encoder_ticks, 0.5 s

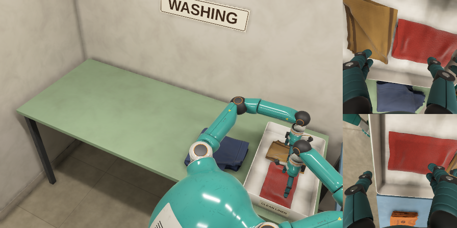R joints 133 52 -65 112 111 -101 49, 406 -37 151, 1 0 -100, 71 70 0, 122, tips 0 -71 146, 12 68 147, -12 68 147. L joints 137 56 -82 86 -70 95 -75, 551 96 148, 1 -2 -100, -72 -70 0, 122, tips 0 71 146, 12 -68 147, -12 -69 147. Torso joints 318. Base. Camera -502 -515 1297, 38 65 -66, 88 -47 3
3556,2638,1311,3322,3316,904,2602,122,0,-71,146,12,68,147,-12,68,147,3612,2686,1116,3028,1251,3132,1197,122,0,71,146,12,-68,147,-12,-69,147,318,0,0,2048

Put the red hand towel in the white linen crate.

3610,2735,1312,3360,3338,876,2414,126,0,-76,145,12,74,147,-12,73,147,3658,2789,1126,3143,1257,3133,1370,126,0,75,146,12,-74,147,-12,-74,147,318,0,0,2048
